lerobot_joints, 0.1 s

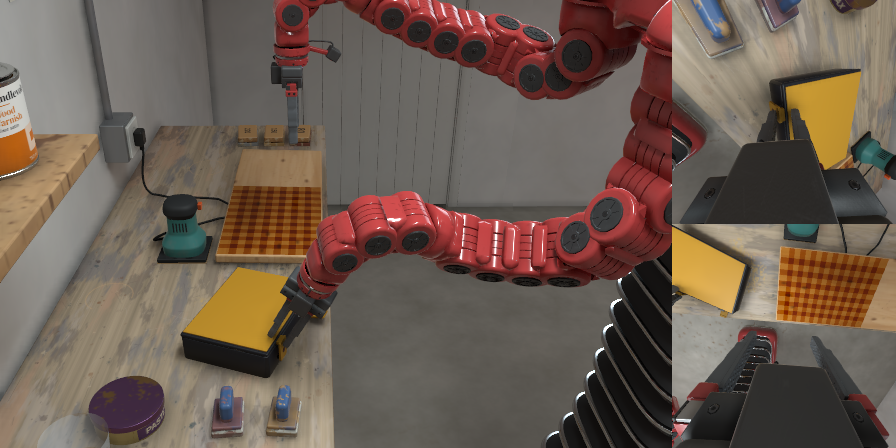R joints 49 37 -25 4 18 -40 7, 663 -260 312, 0 0 -100, 0 -100 0, 80. L joints 16 10 -24 23 -33 -33 57, 679 95 66, 43 -16 -89, 84 -31 45, 21. Torso joints 781. Camera 612 982 793, -3 -87 -49, -100 3 1
{"right_j1.pos": 49.0, "right_j2.pos": 36.7, "right_j3.pos": -24.8, "right_j4.pos": 4.1, "right_j5.pos": 17.6, "right_j6.pos": -39.6, "right_j7.pos": 7.4, "right_grip.pos": 100, "left_j1.pos": 16.3, "left_j2.pos": 9.6, "left_j3.pos": -24.3, "left_j4.pos": 23.3, "left_j5.pos": -33.0, "left_j6.pos": -33.0, "left_j7.pos": 56.6, "left_grip.pos": 26, "t1.pos": 781.2}

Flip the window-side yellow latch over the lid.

{"right_j1.pos": 48.4, "right_j2.pos": 36.9, "right_j3.pos": -24.4, "right_j4.pos": 3.9, "right_j5.pos": 17.6, "right_j6.pos": -39.4, "right_j7.pos": 7.1, "right_grip.pos": 100, "left_j1.pos": 17.3, "left_j2.pos": 9.6, "left_j3.pos": -24.3, "left_j4.pos": 22.7, "left_j5.pos": -32.4, "left_j6.pos": -32.5, "left_j7.pos": 57.2, "left_grip.pos": 22, "t1.pos": 780.7}
